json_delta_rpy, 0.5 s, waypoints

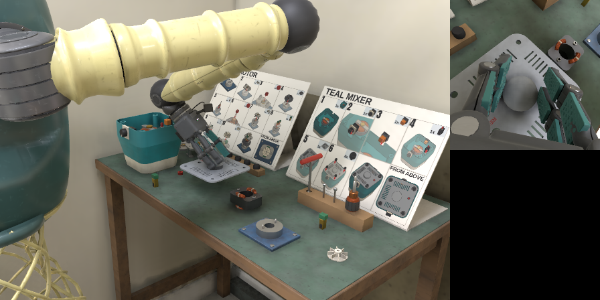R 619 -36 896, 36 -57 -74, -84 -54 1, 47. Camera -146 -1010 1383, 59 73 -35, 78 -63 0

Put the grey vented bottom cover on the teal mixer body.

{"arm": {"position": {"x": 0.1, "y": 14.9, "z": 49.3}, "rotation": {"roll": 0.1, "pitch": 0.0, "yaw": 30.8}, "grip": 0.34}}
